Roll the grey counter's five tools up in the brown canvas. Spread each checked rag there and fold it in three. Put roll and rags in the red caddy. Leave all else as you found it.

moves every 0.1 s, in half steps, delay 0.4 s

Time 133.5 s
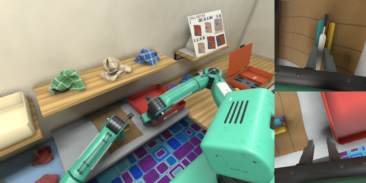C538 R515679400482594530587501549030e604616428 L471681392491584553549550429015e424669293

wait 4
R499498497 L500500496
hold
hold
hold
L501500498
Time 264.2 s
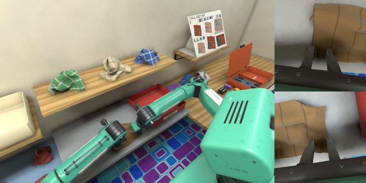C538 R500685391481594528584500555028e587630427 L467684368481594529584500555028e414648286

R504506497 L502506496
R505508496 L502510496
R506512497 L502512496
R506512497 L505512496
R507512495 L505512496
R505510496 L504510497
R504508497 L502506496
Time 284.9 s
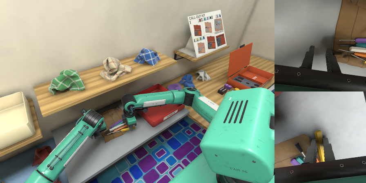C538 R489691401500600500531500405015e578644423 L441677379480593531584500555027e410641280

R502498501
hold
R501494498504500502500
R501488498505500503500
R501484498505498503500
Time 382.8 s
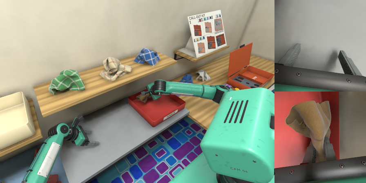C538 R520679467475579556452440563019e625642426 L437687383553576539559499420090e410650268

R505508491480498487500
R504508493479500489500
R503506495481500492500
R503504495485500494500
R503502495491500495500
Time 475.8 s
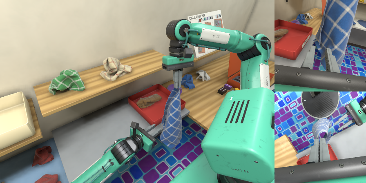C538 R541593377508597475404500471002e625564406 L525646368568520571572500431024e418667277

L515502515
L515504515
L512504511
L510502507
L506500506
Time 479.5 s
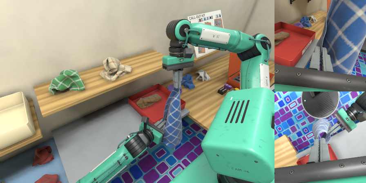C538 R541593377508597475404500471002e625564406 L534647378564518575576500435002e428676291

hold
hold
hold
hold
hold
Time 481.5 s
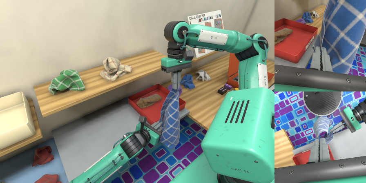C538 R540595377510597480409500459002e622564407 L528647375562525574576503435002e422669288

R492506498505476503500 L470492480491500513500
R492508498505476503500 L470490480493500514500
R492508498505476503500 L467490480492500516500
R491508500506474501500 L466490480492500516500
R491508500506474501500 L468490479492500516500
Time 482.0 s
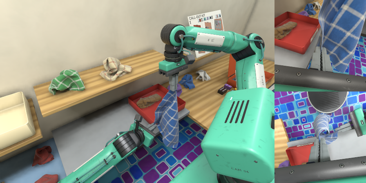C538 R537597377512598487419502441002e618564408 L519646370558538572576507435002e414655282

R491508500505474503500 L468488479490502515500e486450479
R491510500507472504500 L467486480489500517500
R490510497508472502500 L468484479491500518500
R490508497508472502500e485500499 L468484479491500518500
R489508499505472503500e495492493 L468484479489500517500
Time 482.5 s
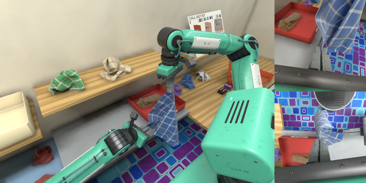C538 R534600377512599495436504423002e613565409 L510644365552552568574512434002e410642275

R491510500505470503500e498486490 L468482479489500517500
R491510500507470504500e494492494 L469480481491500518500
R491508500507472504500 L471480482491500518500
R489510499507472504500 L473480483491500518500
R489510499508470502500 L473478483491500518500
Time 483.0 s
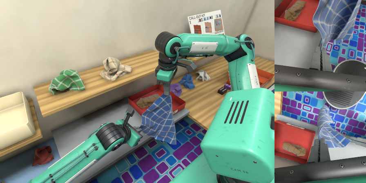C538 R531602377510599503456507410002e611565409 L501640360543565563572517433002e408633272

R491508500508470502500 L473478483489500517500
R491508500505472503500 L475476482489500517500
R491510500505472503500 L479476484491500518500
R491510500508472502500 L480476487491500518500
R491508500508474502500 L480476487491500518500
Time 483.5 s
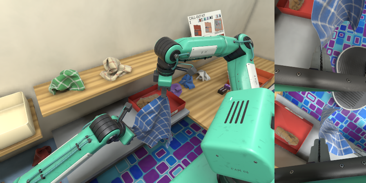C538 R528606377505599513486514402002e608565409 L492634355530578555569522431002e407622270

R492508498505474503500 L480476487491500518500
R492508498505474503500e497508505 L481476488490500515500
R491508500505474503500e497506505 L485476490490500515500
R492508498505476503500 L487476491492500516500
R494508499505478503500 L487478491493500514500
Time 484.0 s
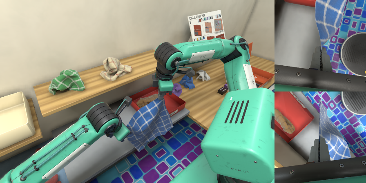C538 R525608378499598519509519402002e606567411 L485629351518586548565526429002e408615271

R494506499506478501500 L489478492493500512500
R493504501506478501500 L490478493493500512500
R494506499504480502500 L490480493493500512500
R496506500504482502500 L492480494493500512500
R496506498504482502500 L494482494493502512500e508474506
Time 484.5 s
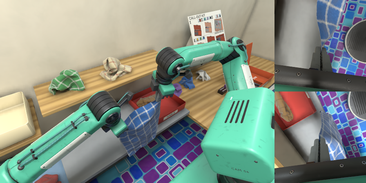C538 R522611378491597523534525409002e605570413 L480622348504592539561529426002e410606275

R495504497504484502500 L496482495494502511500e508472502
R496502498504486502500 L496484495495500509500e507474499
R496502498504488502500 L496486495496500507500e508474497
R498504499504490502500 L497488496496500507500e506476497
R498502499502494501500 L498492499e505484498
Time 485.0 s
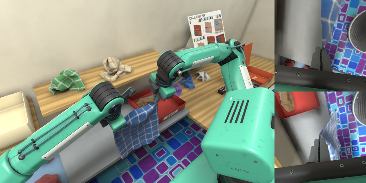C538 R520613378485596525548529417002e605572414 L477617347495594534558531424002e411600277

Le500498500
hold
hold
L504498497
hold
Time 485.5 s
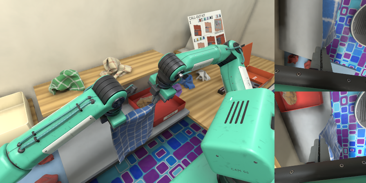C538 R519614378482595525556531423002e605574415 L476614346489595530556531423002e413593276

hold
hold
hold
hold
hold
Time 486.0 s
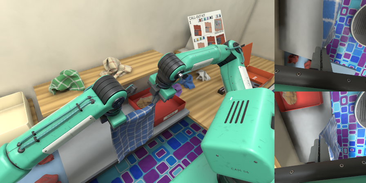C538 R519614378482595525556531423002e605574415 L476614346489595530556531423002e413593276

hold
hold
hold
R503500499 L500500500
R501504503502498501500 L499502502502500501500
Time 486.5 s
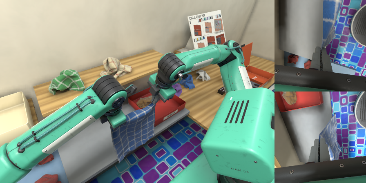C538 R519614378482595525556531423002e605573415 L476614346489595530556531423002e413593276

R497508505 L497508505503500504500
R496514507504500502500 L494514508503500504500
R491522513507500504500 L489522512503498506500
R487532520508500506500 L486532518506498510500
R484542526510500507500 L482540525508498511500
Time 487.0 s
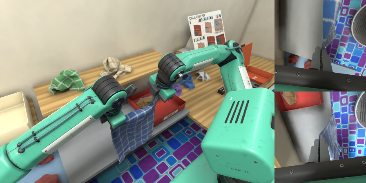C538 R518615378481595526556532423002e605574415 L476615347489594531556532424002e413593276

R482546529511500508500 L478546529510498512500
R479552532513500509500e494522511 L474552532511498513500
R476556533515498510500e494524511 L473556533510498515500
R475556534513498509500e491530513 L472554535510498515500
R473556538512500511500 L472554535511498513500
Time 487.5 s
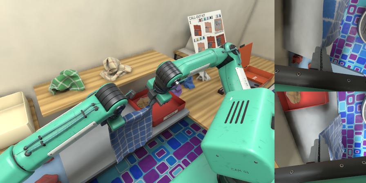C538 R515623383477592531554539426002e604578417 L472622351482592535555539426002e412597277

R475554539512500511500 L471554537512498511500
R473552538511500508500 L471554537511498510500e495530504
R473552538511500508500 L473552538511500508500
R472554540511500508500 L473552538511500508500
R472552540510500507500 L470552539510500507500
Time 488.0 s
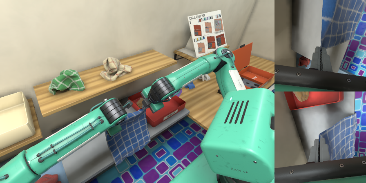C538 R508638393469585542551552431002e602585420 L464638361470585543550552431002e411606279

R472550540510500507500 L470552539510500507500
R472548540508500506500e485530508 L472550540508500506500
R473546538506500506500 L473546538507500504500
R473542538 L473540538
R473540538502498501500 L474540536
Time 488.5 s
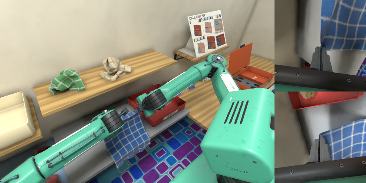C538 R499655405463578551546563437002e597597424 L455655374463578551546563437002e409617280

R473536538 L474538536498500499500
R474534536498500499500 L474534536496500498500e506512519
R477532535495500497500 L474532536496500498500e506508519
R477530535493500496500 L475530534496500495500
R476530533493500496500 L476528533494500494500
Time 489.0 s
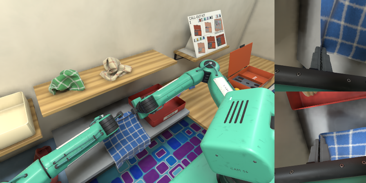C538 R491668416461575553545566440002e593605426 L447667385461575553544566440002e410624283

R476526533494500494500 L475526534494500494500
R478524533494500494500 L478524533494500494500
R477522531491500495500 L480522530492500494500
R479520527489500494500 L482518526490500493500
R482516525489500492500 L482516526489500492500
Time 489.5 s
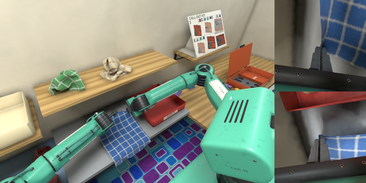C538 R484677426463579550547562437002e590609426 L440676394464579550547562436002e411626287

R485514524489500492500e472506494 L482514525489500492500
R483514523487500491500 L485512524489500492500
R483510523487500491500 L484510521487500491500
R484510521487500491500 L484510521487500491500
R487510520487500491500 L485508519487500491500
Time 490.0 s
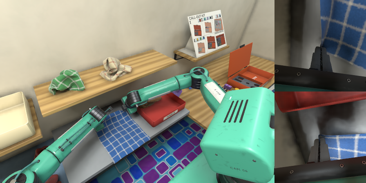C538 R477684435470586541551551431002e582613425 L433683404470586541551551431002e414629295

R488508519489500492500 L491508518489500492500e518496534
R489506517490500493500 L490506515490500493500e516498529
R491504513492500494500 L491502513492500494500
R495502509494500494500 L494502508
R497502505 L497502505496500498500
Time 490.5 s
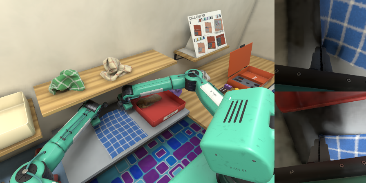C538 R473687441477592531555538426002e576616424 L429686409478592531555538425002e417630302

R499500502498500499500
R500498500498500499500 L500498500498500499500
hold
hold
hold
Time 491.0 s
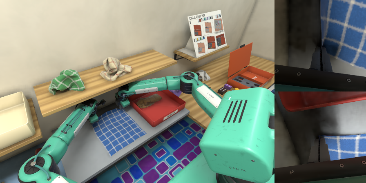C538 R470689445482595524557530423002e571618422 L426688413482595524557530423002e420630307

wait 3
R503496499502500501500 L504496497502500501500
R504492497506500506500 L505492496506500506500
R506488494510500507500 L506488494510500507500
R507482490513500509500 L507484490513500509500
R508480489514500512500 L507480490515500510500
R510480489516500513500 L508480489516500513500
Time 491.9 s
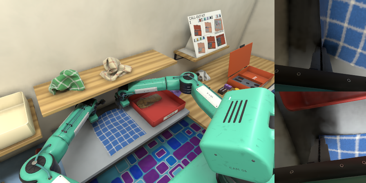C538 R470689445483595524557530423002e571618422 L426688413483595524557530423002e420630307

R510480489517500511500 L509480487516500513500
R512480486517500511500 L513478484517500511500
R513480480516500513500 L514478482517500511500
R517478477514502512500 L516478479514500512500
R518476475513500509500 L518478475512500511500
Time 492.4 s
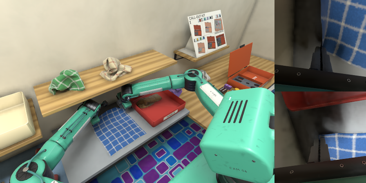C538 R472684443472588537552547429002e579614424 L428684410472589537552547428002e416628300

R520478475513500509500 L518478474513500509500
R520480475513500509500e515486501 L519480472511500508500
R521484473511500508500 L521484473510500507500e493494483
R521488473511500506500 L521490473510500507500
R521500473507500504500 L521500473506500506500
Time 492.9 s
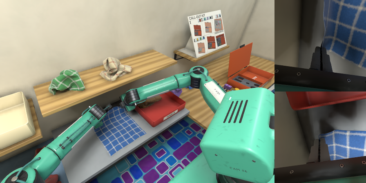C538 R475679438464580548547560435002e584611425 L432678406464580549547560435002e414627294

R520508470 L520508470503500504500
R520514470502500501500 L520512470504500502500
R521516473 L521516473
R520518475502500501500 L520518475
R519518476 L518518475
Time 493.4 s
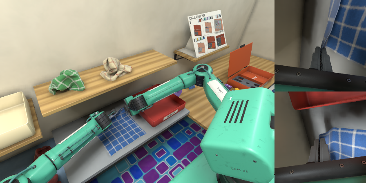C538 R481677430459572556543569442002e589609426 L438676397459572556542569442002e411627287

R516520479 L517520477
R515520481 L515520481
R515520481 L514520482501500503500
R514520482501502503500 L514520482
R513518484 L513518484
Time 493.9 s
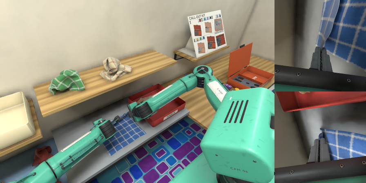C538 R486681423459571557543570443002e590612426 L442680391459571557542570443002e410630285

R510516485500500500500 L510514485e502506501
R508512489 L508510489
R506506492 L507508490
R505502496
R504500497 L502500496
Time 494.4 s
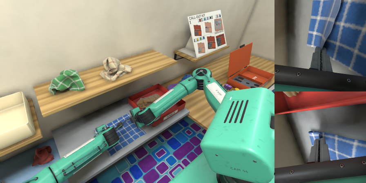C538 R490687418458571557541571443002e590616427 L446686386458571557541571443002e410634283

hold
R501498498
hold
hold
hold
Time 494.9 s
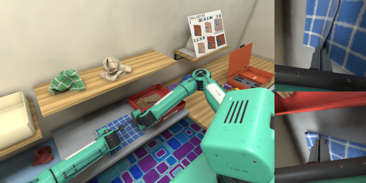C538 R491689417458571557542570443002e590617427 L447688384458571557541571443002e410635283

hold
R501498498500500500510 L503498499500500500510
R501498498502500501508 L503498499500500500508
R503498499
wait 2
L501502498
L500502500
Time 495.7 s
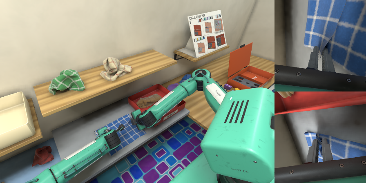C538 R491689416458570557542571443009e590617427 L447688384458570557541571443009e410634283

R500496500 L499500502
R500494500500500500506e500490500 L500498500498500499507
R503492499 L501496498
R506494492 L505498491
R510496485 L510498485
R515496481 L515498481
R517496477498500499500 L517496477498498499500
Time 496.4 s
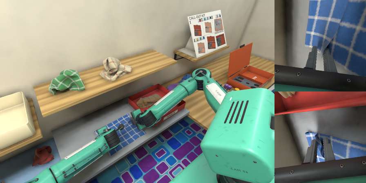C538 R491688417458570557541571443015e590616427 L447687385458571557542571443016e410634283

R518496475494500494507 L519494476494498494506
R519494476489500492500 L519494476489500492500e498486499
R521492473483500489500 L521492473483500489500e496482498
R522490471481500485500 L522488471481500485500e498482499
R522490471479500484500 L521490473481500485500e498486499
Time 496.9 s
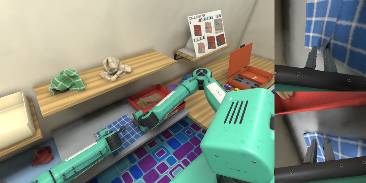C538 R494688412459572556542570442015e590615427 L450687380459572556543569442016e410634282

R519492472479500484500 L520490475481500485500e499484502
R518496475479500484500 L519494476479500484500
R515500481479500484500 L517498480479500484500
R514504482479500484500 L514500482479500484500
R514506482479500484500 L514504482479500484500
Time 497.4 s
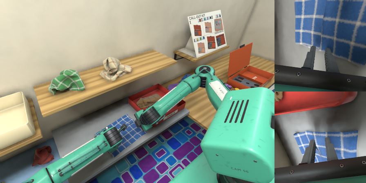C538 R500685405469585543550553432022e592611427 L455685373468585543550553432022e410630282

R513506484478500486500e500500500 L513506484479500484500
R513506484478500486500 L513506484479500484500
R512506486481500485500 L513506484479500484500
R511506483481500485500 L513506484479500484500
R510504485481500485500 L510504485481500485500
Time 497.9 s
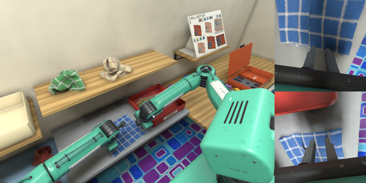C538 R504687399483596522557528422022e593611427 L460686367484596523557528423022e410628283

R509504487482500486500 L509502487484500487500
R510504489487500491500 L508502489487502491500
R508502493491500495500 L506502492491500495500
L505500496496500498500
hold
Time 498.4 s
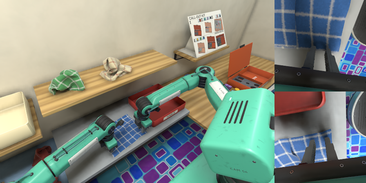C538 R506688396496600506559507419022e592612427 L462687364497600505559506420022e410629285

hold
hold
hold
hold
L503498499
R503498499500498500500 L504498497500498500500
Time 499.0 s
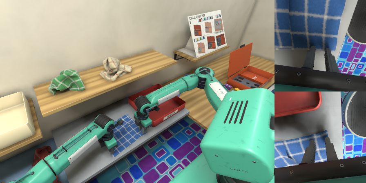C538 R507689395499600500559501419022e592614427 L463688363500600500559500419022e411630285

R504500500501494498500 L507498495500496500500
R504500500501492498500 L511498492500494500500
R506500501500492500500 L515500490500492500500
R508502502498492499500 L517500489500492500500
R506504501498494499500 L516502491500492500500
R504504500500496500500 L511504492
R503504499 L506504494500498500500
R501502498 L504502497
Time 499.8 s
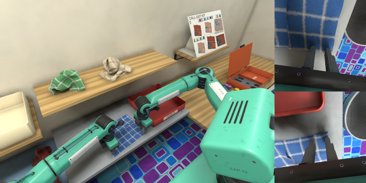C538 R508689395500600500564500423022e593614427 L466688361500600500563500423022e411630286

R501502498 L503502499
hold
hold
L501498498
hold
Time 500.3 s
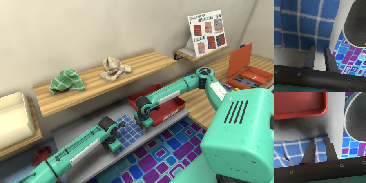C538 R509690396501600500566500425022e593615427 L468689360500600500566500425022e411631286

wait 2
R501500498 L501500498
R501502498 L501502498
R503504499 L501504498
R503504499 L503504499
L503504499
R501504498 L501504498
R500504500 L500506500
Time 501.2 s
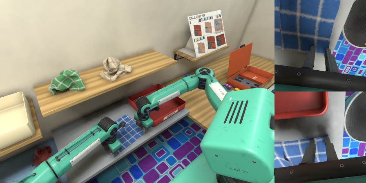C538 R509691395501600500566500425022e593615427 L467690360500600500566500425022e411631286

R500504500500498500496 L500506500499498502496
R499504502 L499504502
R498504504500500500495 L498504504498500499495
R497504505 L495504504
R496502507500500500493 L495504504500500500493
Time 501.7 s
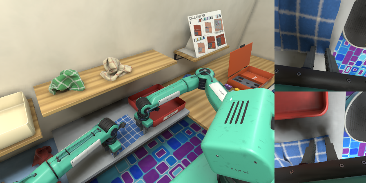C538 R509692396500600500566500425022e593615427 L467691360500600500566500425022e411632286

R495502509500500500493 L494504506500500500493
R497504505500500500495 L495504504500500500495
R498504504
R500502500
R500502500
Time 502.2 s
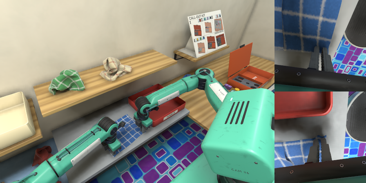C538 R508691397501600500566499425005e592616427 L467691361500600500566500425006e411632286

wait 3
R499498502 L500502500
R499494502 L500500500
R498488504502502501500 L500498500
R494486506 L500496500
R494488508 L499494502
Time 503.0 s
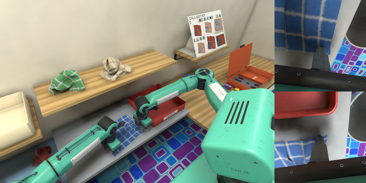C538 R507691397501600500566499425000e592616427 L466691362500600500566500425000e411632287

R490492511 L495496504
R489496512 L494498506
R490500511 L495498504
R493502510 L498500504
R497506505 L499502502
